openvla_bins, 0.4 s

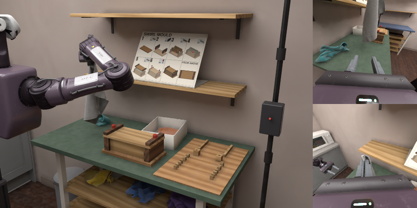R -350 -235 1604, -16 5 99, 99 -5 16, 3. L -664 -1 1816, 93 36 -11, -23 30 -93, 41. Base. Camera 1588, 0 -95 -30

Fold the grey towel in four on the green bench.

128 128 128 128 128 128 0 128 128 128 128 128 128 95 128 128 128
